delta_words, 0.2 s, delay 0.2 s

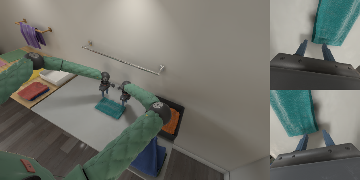R -16 935 760, -4 99 -10, 45 11 89, 49. L -216 937 862, -5 99 -10, -46 -11 -88, 50. Base. Camera 1011, 6 70 71, 100 -9 0

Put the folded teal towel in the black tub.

R left 2 near 3 tipaway 0 open 1 L up 1 near 2 tipaway 0 B500500500
